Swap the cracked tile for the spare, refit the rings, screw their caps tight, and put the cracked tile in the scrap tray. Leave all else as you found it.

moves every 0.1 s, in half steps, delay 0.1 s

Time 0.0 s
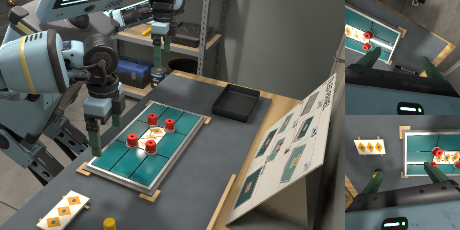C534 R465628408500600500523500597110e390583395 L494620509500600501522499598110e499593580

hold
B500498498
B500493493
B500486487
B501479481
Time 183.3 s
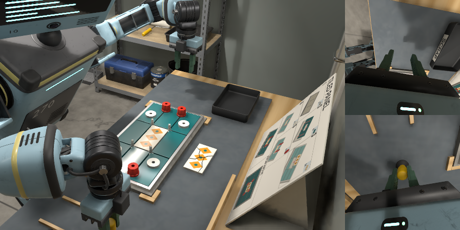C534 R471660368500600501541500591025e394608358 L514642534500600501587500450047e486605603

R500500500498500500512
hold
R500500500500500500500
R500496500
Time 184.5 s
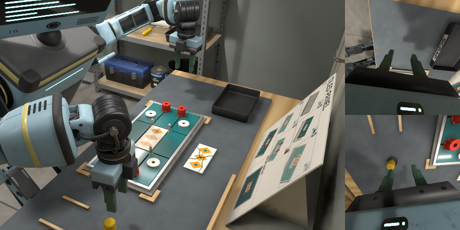C534 R476646382500600500519500598047e402601363 L514642534500600501587500450047e486604603

R535508593500456500500e554494528
R537508593500456500500e555494532
R537508593500456500500e556494536
R535508593500458500500e559498539
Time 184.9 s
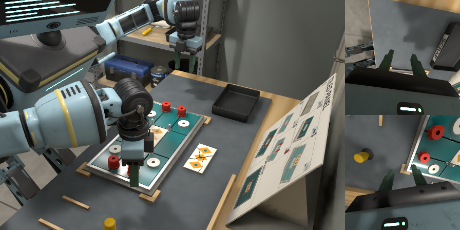C534 R484648402500600500486500599047e414600370 L514642534500600501587500450047e486605603

R534506591500458500500e557500542
R533506585502460500500e553502543
R526506568502468500500e542500537
R518504548500478500500
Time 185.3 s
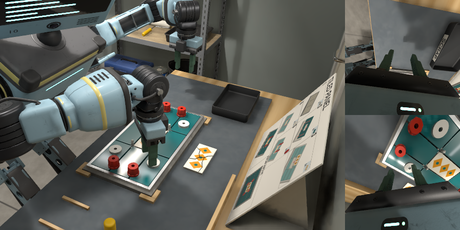C534 R490649420499600500459500591047e425600379 L514642534500600501587500450047e486605603

R509500523500488500500
hold
R500500500
hold
hold
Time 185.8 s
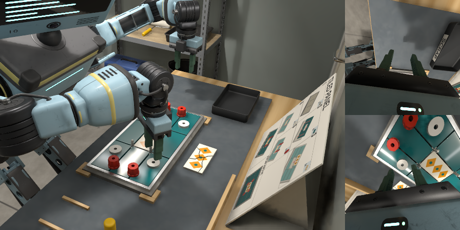C534 R491649423499600500454499589047e427600381 L514642534500600501587500450047e486604603

R500516500
R502530498
R502540498
R502540500500500498500
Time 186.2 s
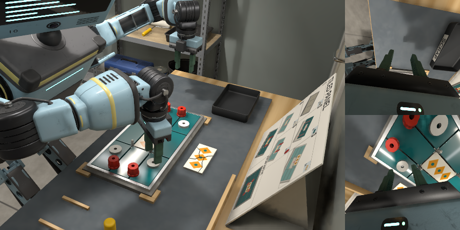C534 R492655423499600500454499589047e428603380 L514642534500600501587500450047e486604603

R500532500
R500518500
R500508500
hold
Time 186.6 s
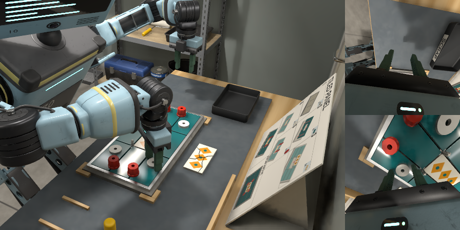C534 R492660423500600500454500589047e428605379 L514642534500600501587500450047e486604603

R500500500
R500500500500500500460
R500500500500500500460
R500500500500500500460
R500500500500500500490
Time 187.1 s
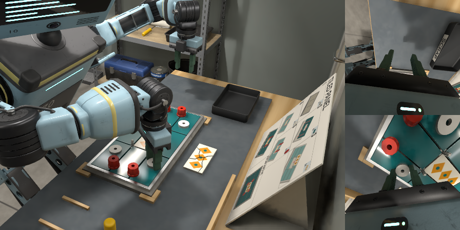C534 R492660423500600500454500589034e428605379 L514642534500600501587500450047e486604603

R500500500500500500490
R500500500500500500490
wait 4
R500480500
R498460502500496500500
R495454517500474500500e505474513
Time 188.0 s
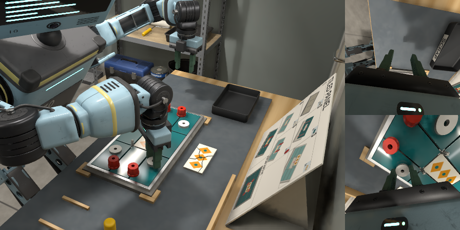C534 R492655423500600500453500588033e427603380 L514642534500600501587500450047e486604603

R493462536500448500500e507476517
R492476551500426500500
R490492555500418500500
R490510543500434500500
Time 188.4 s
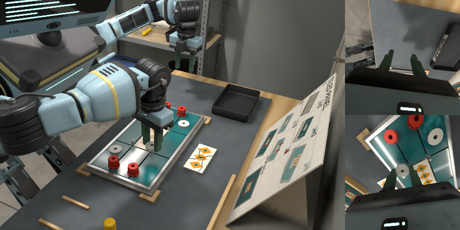C534 R490650433500600500417500555033e430601384 L514642534500600501587500450047e486604603

R495520525500460500500
R498516513500482500500
R499504504500494500500
hold
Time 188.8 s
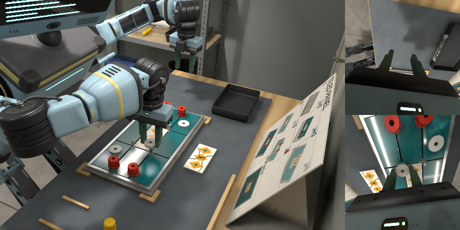C534 R489653436500600500408500538033e432603385 L514642534500600501587500450047e486605603

R500500498
hold
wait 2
R500506500
R500514502
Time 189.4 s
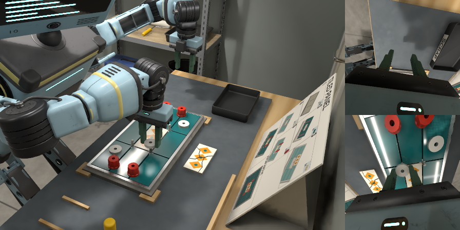C534 R489653436500600500408500538033e432603384 L514642534500600501587500450047e486605603

R500520502e502502502
R500522500
R500524500
R500524500
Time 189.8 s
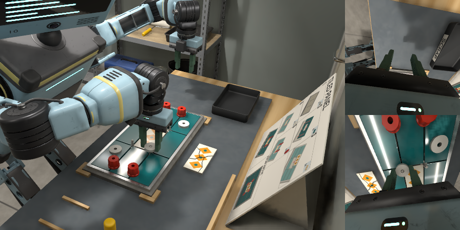C534 R489659436500600500408500538033e432605384 L514642534500600501587500450047e486604603

R500514500
R500506500
hold
hold
R500502500500500500515
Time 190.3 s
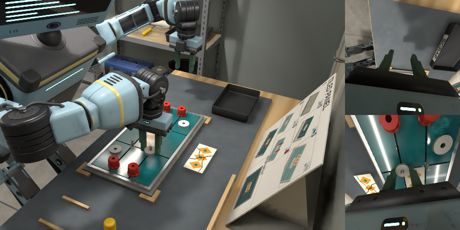C534 R489660436500600500408500538033e432606384 L514642534500600501587500450047e486604603

R500502500500500500512
hold
hold
R500488500
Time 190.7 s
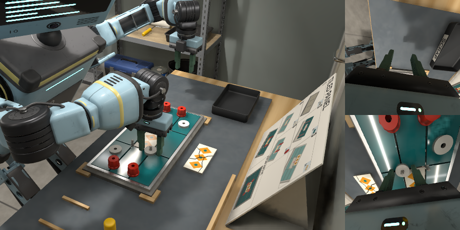C534 R489660436500600500408500538045e432606384 L514642534500600501587500450047e486605603

R500468500
R508452509500492500500
R517448525500480500500
R534460548500466500500
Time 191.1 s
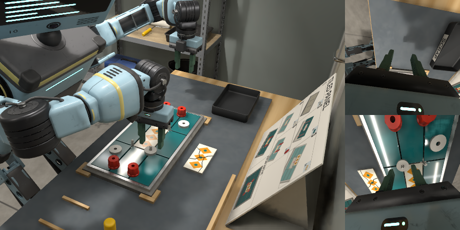C534 R491651438500600500405500532045e433603387 L514642534500600501587500450047e486604603

R548482568500452500500e547488572
R556498579500442500500
R559502582500438500500
R557504583500438500500
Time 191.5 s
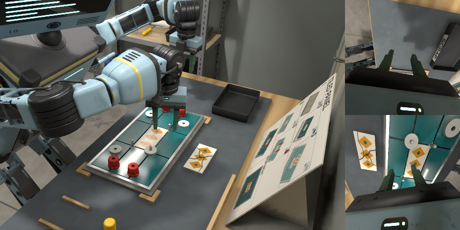C534 R503649457499600500401499486045e444602405 L514642534500600501587500450047e486604603

R557504581500440498500
R550504568500448498500
R531502543500468498500
R513500516500488498500
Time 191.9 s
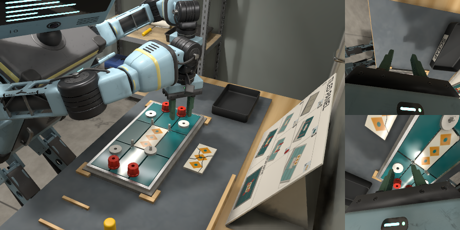C534 R512649469499600500410499457045e450605424 L514642534500600501587500450047e486604603

hold
R500500498
hold
hold
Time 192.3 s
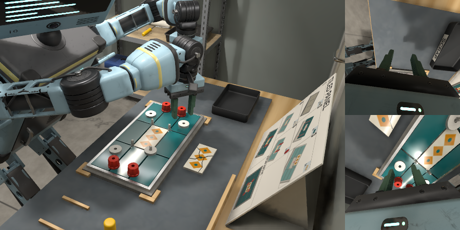C534 R512649469499600500410499456045e450605424 L514642534500600501587500450047e486604603

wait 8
B500503500
B500508500
B500513500
B500512500
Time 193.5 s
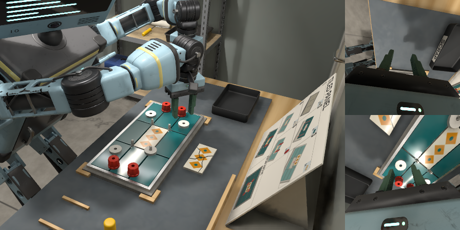C534 R513649471500600500410500456045e451605427 L515642536500600501587500450047e487604606

B500507500
hold
hold
hold
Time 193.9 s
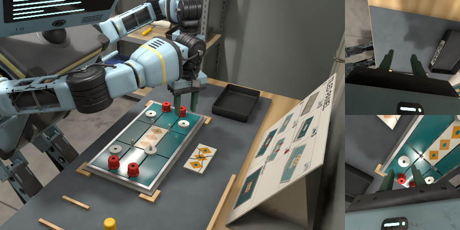C534 R514649473499600500410500456045e452605428 L516642538500600501587500450047e488604607

hold
hold
hold
hold
R498512492
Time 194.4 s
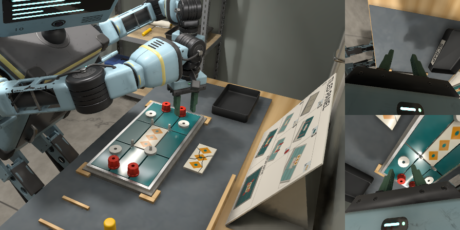C534 R514649473499600500410499456045e452605428 L516642538500600501587500450047e488604607

R497524484
R499536486
R501542494
R500536500
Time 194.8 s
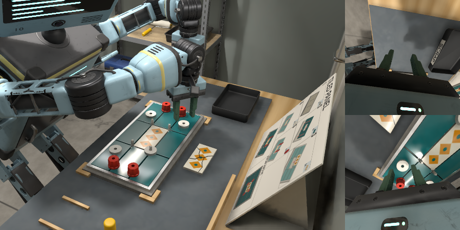C534 R514655471500600500410500456045e452609425 L516642538500600501587500450047e488604607

R500522500
R500510500
hold
hold
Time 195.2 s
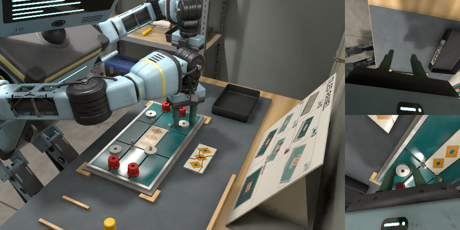C534 R514659471499600500410499456045e453611424 L516642538500600501587500450047e488604607

R500500500500500500460
R500500500500500500460
R500500500500500500460
R500500500500500500490
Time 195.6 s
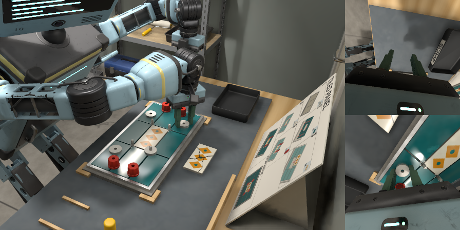C534 R514659471499600500410499456034e453611424 L516642538500600501587500450047e488604607

R500500500500500500490
R500500500500500500490
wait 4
R500480500
R498460498500496500500
R484454491500474500500
R468460482500448500500e487474464
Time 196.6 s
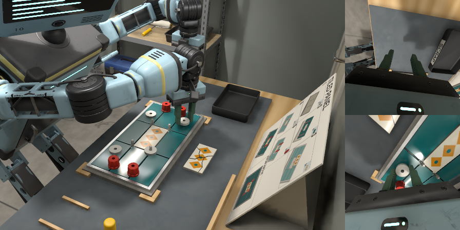C534 R512653470500600500414500449034e452608423 L516642538500600501587500450047e488604607

R456476472500426500500e481482445
R451494471500416500500e480496439
R463512479500434502500
R477518488500460502500
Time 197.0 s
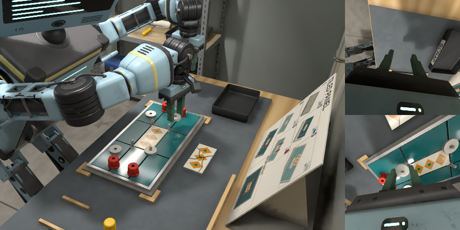C534 R504650465500600500449500414034e448606412 L516642538500600501587500450047e488604607

R491514494500482500500
R498506498
hold
hold
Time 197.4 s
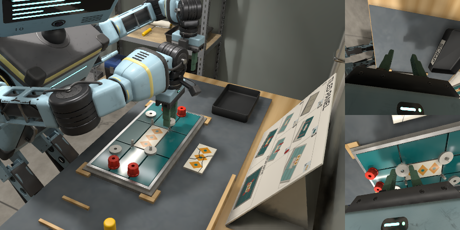C534 R502653464500600500460500409034e448608410 L516642538500600501587500450047e488604607

hold
R500506500
R500514500
R500518500
R500520500
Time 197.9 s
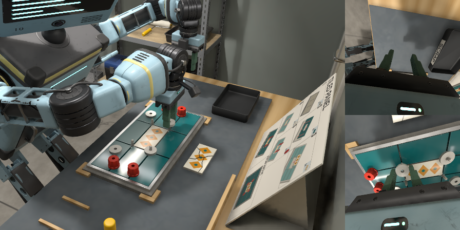C534 R502655464500600500459500409034e448609410 L516642538500600501587500450047e488604607

R500524500
R500526500
R500516500
hold
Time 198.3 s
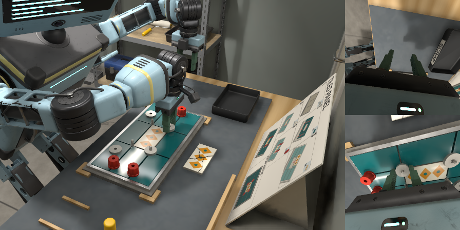C534 R502659464500600500459500409034e448612409 L516642538500600501587500450047e488604607

hold
R500502500500500502514
R500502500500500502512
hold
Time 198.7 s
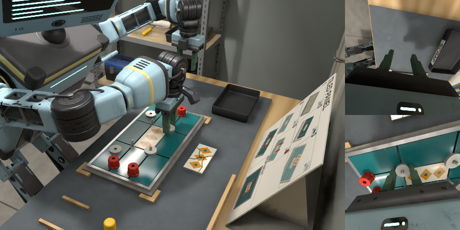C534 R502660464499600500459500409048e448612409 L516642538500600501587500450047e488604607

hold
R500490500
R500472500
R497456505500492498500
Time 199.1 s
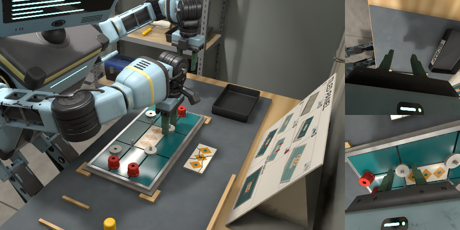C534 R502658464499600500459500409048e448611410 L516642538500600501587500450047e488604607

R489446514500480498500
R474456534500458500500e498474511
R457480553500432500500e503488514
R449498563500416500500e508500519
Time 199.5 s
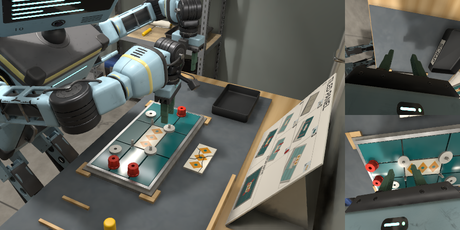C534 R497649471500600500489500401046e448606412 L516642538500600501587500450047e488604607

R447504563500414502500e508502521
R456502556500428500500
R467502541500448500500
R480502522500470502500
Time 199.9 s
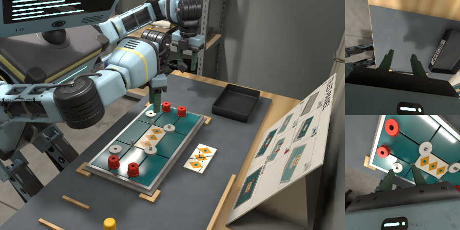C534 R488649482500600500538500408046e450607416 L516642538500600501587500450047e488605607

R491502508500488502500
hold
hold
hold
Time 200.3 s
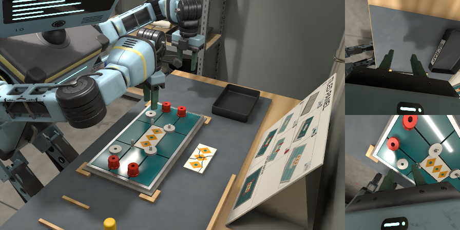C534 R486649483499600500546500411046e450607416 L516642538500600501587500450047e488605607

hold
R502514502
R504530501
R502538500
R500538500
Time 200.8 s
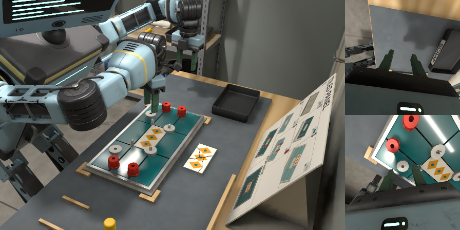C534 R486655483499600500546500411046e450610416 L516642538500600501587500450047e488605607

R500530500
R500520500
hold
hold
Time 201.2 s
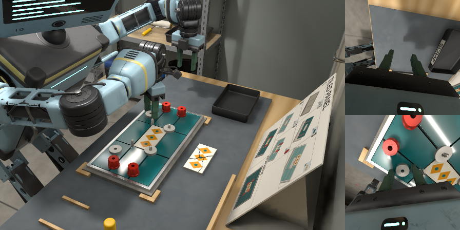C534 R486659484499600500546500411046e451613416 L516642538500600501587500450047e488605607

hold
R500500500500500500460
R500500500500500500460
R500500500500500500460
R500500500500500500490
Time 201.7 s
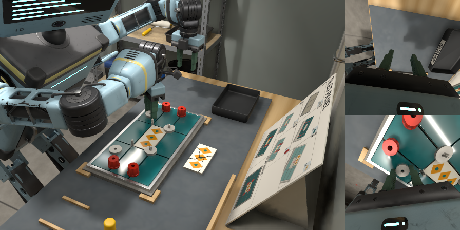C534 R486659484499600500546500411034e451613416 L516642538500600501587500450047e488605607

R500500500500500500490
R500500500500500500490
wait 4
R500474500
R501452494500496500500
R505452464500480500500e487476476
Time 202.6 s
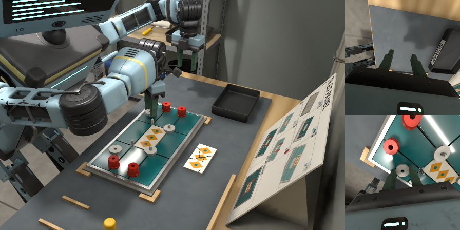C534 R486654483499600500547500412033e450611416 L516642538500600501587500450047e488605607

R510470435500464500500e481488455
R510494435500466500500e483504454
R508514456500476500500e487512466
R504514479500488500500
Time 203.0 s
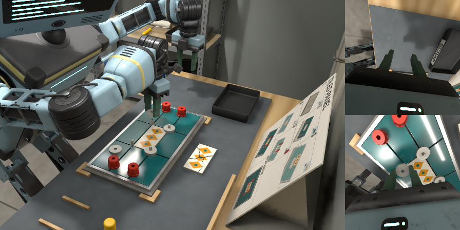C534 R488652471499600500566501425033e447610407 L516642538500600501587500450047e488604607

hold
hold
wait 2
R500506500
R500512502
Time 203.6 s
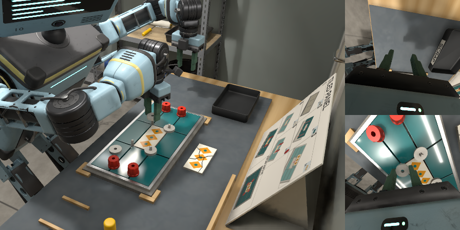C534 R488653470499600500567500426033e447611407 L516642538500600501587500450047e488604607

R500518500
R500522500
R500526500
R498524500
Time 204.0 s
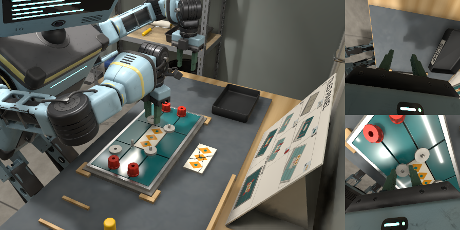C534 R488657470499600500567500426033e447613406 L516642538500600501587500450047e488604607

R500516500
R500506500
hold
hold
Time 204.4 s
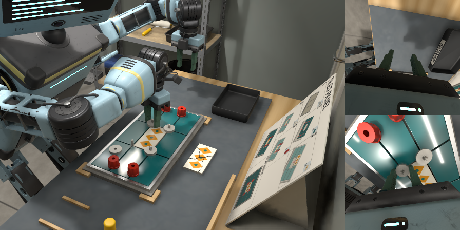C534 R488659470499600500567500426033e447615406 L516642538500600501587500450047e488604607

R500502500500500500514
R500502500500500500512
hold
hold
R500488500
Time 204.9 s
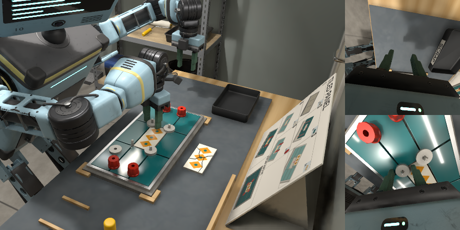C534 R488660470499600500567500426045e447615406 L516642538500600501587500450047e488604607

R500468500
R492452491
R481448475e483468477 Le500500500
R466460452500498500500
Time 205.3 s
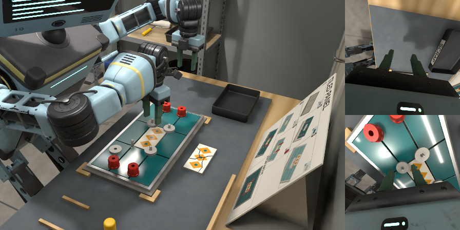C534 R487652469499600500567500426045e446610404 L516642538500600501587500450047e488604607

R452482432
R444500421
R441504420e441510420
R443502419e436504425
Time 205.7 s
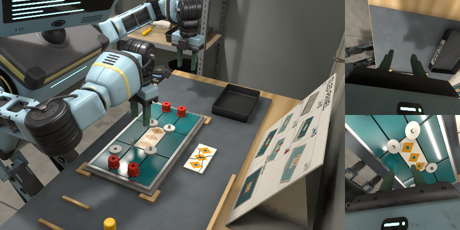C534 R477649454500600500568500426045e435611388 L516642538500600501587500450047e488604607

R443502419e433506430
R450502430
R462502450
R478502470
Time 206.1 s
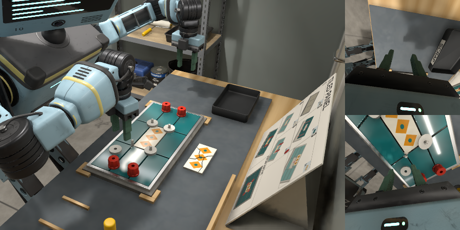C534 R466649438500600500568500426045e422612375 L516642538500600501587500450047e488604607

R491502487
hold
hold
hold
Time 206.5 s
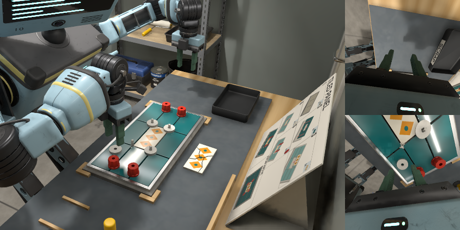C534 R464650436499600500568500426045e421613374 L516642538500600501587500450047e488604607

hold
R500514500
R500528500
R500538500
R500538500
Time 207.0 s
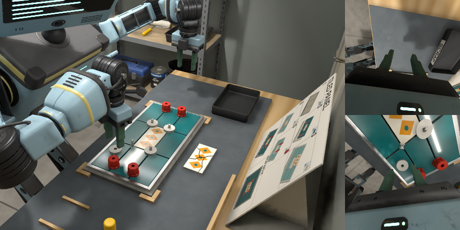C534 R464653436499600500568500426045e421616374 L516642538500600501587500450047e488604607

R500530500
R500520500
hold
hold
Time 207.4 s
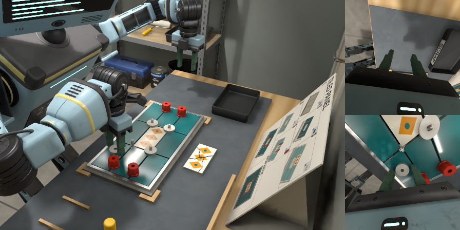C534 R464659436499600500568501426045e421619373 L516642538500600501587500450047e488604607

R500500500500498498460
R500500500500498498460
R500500500500500500463
hold
